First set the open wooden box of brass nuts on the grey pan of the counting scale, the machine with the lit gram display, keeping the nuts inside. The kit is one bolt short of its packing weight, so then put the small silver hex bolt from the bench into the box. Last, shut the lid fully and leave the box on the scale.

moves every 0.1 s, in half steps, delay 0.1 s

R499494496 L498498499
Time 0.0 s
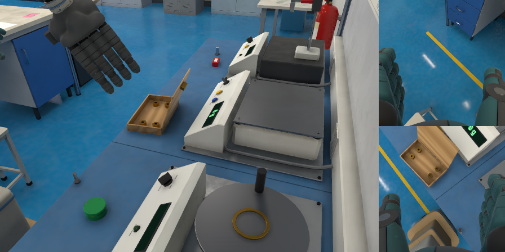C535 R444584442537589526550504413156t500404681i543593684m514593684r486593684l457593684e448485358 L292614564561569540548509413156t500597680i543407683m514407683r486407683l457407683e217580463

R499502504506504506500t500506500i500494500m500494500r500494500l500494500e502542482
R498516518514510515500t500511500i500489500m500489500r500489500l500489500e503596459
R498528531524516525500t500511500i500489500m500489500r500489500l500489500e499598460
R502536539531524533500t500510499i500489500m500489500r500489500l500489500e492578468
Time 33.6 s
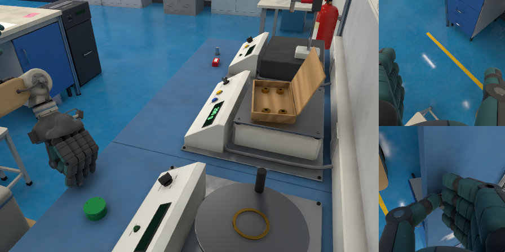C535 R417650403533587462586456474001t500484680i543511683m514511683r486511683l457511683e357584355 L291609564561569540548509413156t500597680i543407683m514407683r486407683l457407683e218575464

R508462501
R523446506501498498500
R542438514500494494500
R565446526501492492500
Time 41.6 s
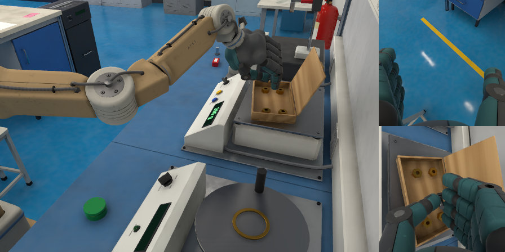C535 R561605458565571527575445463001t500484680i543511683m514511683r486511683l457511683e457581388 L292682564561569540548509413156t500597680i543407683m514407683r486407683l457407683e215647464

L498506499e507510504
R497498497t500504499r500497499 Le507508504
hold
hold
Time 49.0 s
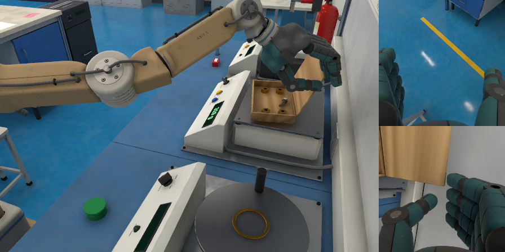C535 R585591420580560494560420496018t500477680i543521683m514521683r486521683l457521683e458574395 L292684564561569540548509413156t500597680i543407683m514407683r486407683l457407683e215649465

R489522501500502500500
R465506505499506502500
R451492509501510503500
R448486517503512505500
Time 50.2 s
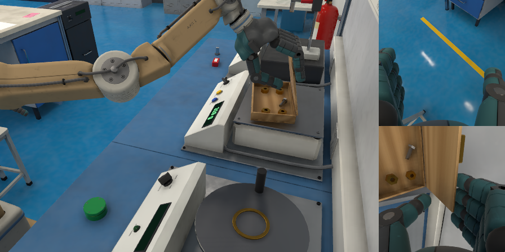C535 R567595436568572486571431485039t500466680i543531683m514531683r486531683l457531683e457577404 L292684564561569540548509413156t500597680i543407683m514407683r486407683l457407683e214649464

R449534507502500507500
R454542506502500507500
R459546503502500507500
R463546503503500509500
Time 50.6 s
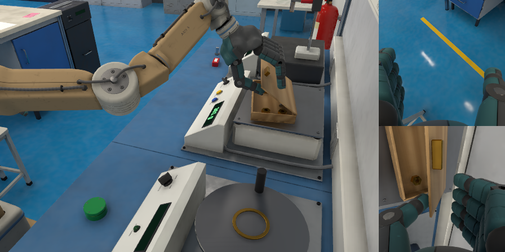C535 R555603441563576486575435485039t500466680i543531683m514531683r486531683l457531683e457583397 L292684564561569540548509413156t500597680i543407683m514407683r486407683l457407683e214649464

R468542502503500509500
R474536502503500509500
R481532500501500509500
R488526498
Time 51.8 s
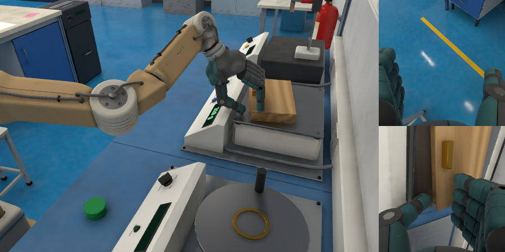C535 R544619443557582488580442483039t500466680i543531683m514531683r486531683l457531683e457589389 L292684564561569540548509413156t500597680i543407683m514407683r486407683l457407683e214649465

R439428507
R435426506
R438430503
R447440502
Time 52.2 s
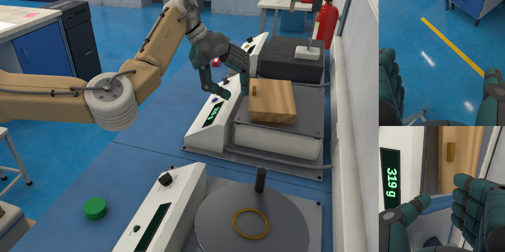C535 R533608445557581488580442483039t500466680i543531683m514531683r486531683l457531683e457582385 L292684564561569540548509413156t500597680i543407683m514407683r486407683l457407683e214649465

R464456501
R479474499
R490488497
hold
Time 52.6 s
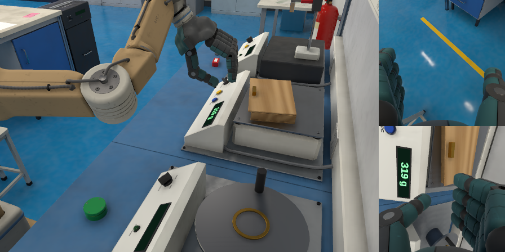C535 R523597447557582488580442483039t500466680i543531683m514531683r486531683l457531683e457577384 L292684564561569540548509413156t500597680i543407683m514407683r486407683l457407683e215649465

hold
hold
hold
R497494495
hold
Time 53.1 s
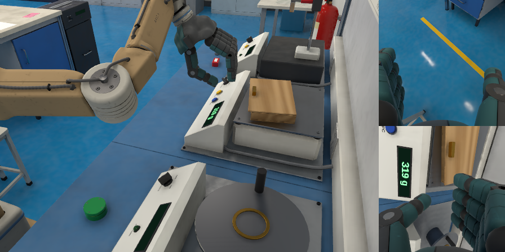C535 R523597446556582488580442483039t500466680i543531683m514531683r486531683l457531683e457577385 L292684564561569540548509413156t500597680i543407683m514407683r486407683l457407683e215649465

hold
R497498497
hold
hold
hold
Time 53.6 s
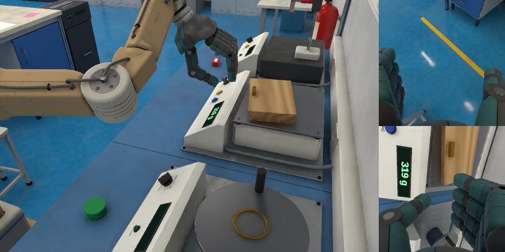C535 R523597446556582488580442483039t500466680i543531683m514531683r486531683l457531683e457577384 L292684564561569540548509413156t500597680i543407683m514407683r486407683l457407683e215649465

hold
hold
hold
hold
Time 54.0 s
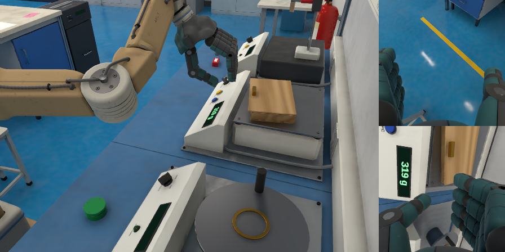C535 R523597446556582488580442483039t500466680i543531683m514531683r486531683l457531683e457577384 L292684564561569540548509413156t500597680i543407683m514407683r486407683l457407683e215649465

hold
hold
hold
hold
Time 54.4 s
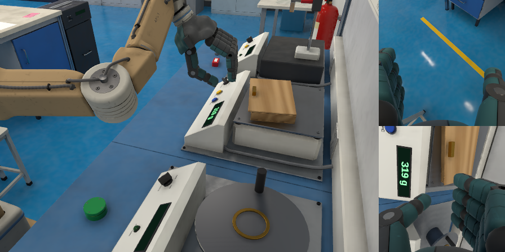C535 R523597446556582488580442483039t500466680i543531683m514531683r486531683l457531683e457577384 L292684564561569540548509413156t500597680i543407683m514407683r486407683l457407683e215649465

done
